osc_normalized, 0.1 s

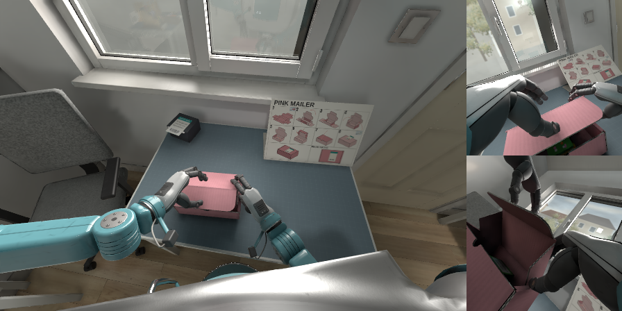R 388 -66 115, 75 33 -58, 53 23 82, 55, tips 15 13 124, 22 83 125, 4 83 125. L 366 50 194, 18 -53 -83, -91 23 -35, 53, tips 15 -13 124, 21 -81 126, 4 -81 125. Base. Camera 134 -11 654, 60 -9 -80, -15 -99 0

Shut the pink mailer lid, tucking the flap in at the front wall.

[0.000, 0.000, 0.000, 0.000, 0.000, 0.000, -0.35, 0.001, -0.008, 0.000, -0.002, -0.003, -0.006, 0.000, 0.000, 0.000, 0.011, -0.003, -0.050, 0.000, 0.000, 0.000, -0.12, 0.000, 0.000, 0.000, 0.000, 0.000, 0.000, 0.000, 0.000, 0.000, 0.000, 0.000, 0.000]
